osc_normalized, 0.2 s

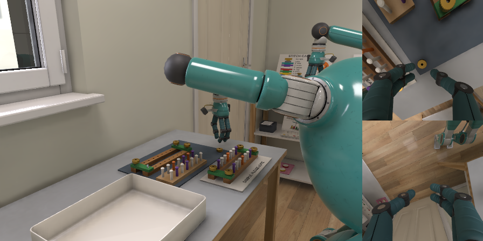R 347 -348 246, 0 0 -100, 0 100 0, 30, tips 0 -24 145, 12 23 147, -12 23 147. L 454 150 71, 0 0 -100, 96 -27 0, 30, tips 0 24 146, 12 -23 147, -12 -23 146. Base. Camera -333 922 445, 78 -57 -27, -60 -80 -2

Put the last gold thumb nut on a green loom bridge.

[0.000, 0.000, 0.000, 0.000, 0.000, 0.000, 0.53, 0.000, 0.000, 0.000, 0.000, 0.000, 0.000, 0.000, 0.000, 0.000, 0.001, -0.002, -0.020, 0.003, 0.001, -0.001, 0.52, 0.000, 0.000, 0.000, 0.000, 0.000, 0.000, 0.000, 0.000, 0.000, 0.000, 0.000, 0.000]
